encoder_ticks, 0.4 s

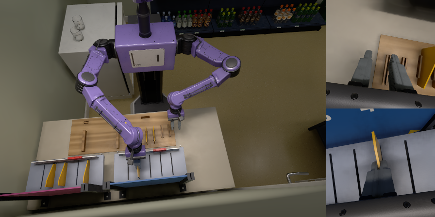R joints 109 15 60 66 74 65 36, 712 -94 222, 51 0 -86, 0 -100 1, 3. L joints 104 46 63 125 34 79 66, 493 137 136, 50 0 -87, 0 -100 0, 31. Torso joints 815. Base. Camera 859 11 1205, -42 5 -90, 10 100 1
3284,2219,2732,2799,2895,2786,2452,3,3228,2572,2762,3466,2433,2944,2804,31,815,0,0,2048

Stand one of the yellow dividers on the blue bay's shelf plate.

3269,2215,2730,2792,2891,2775,2460,13,3228,2572,2762,3465,2433,2943,2804,31,815,0,0,2048
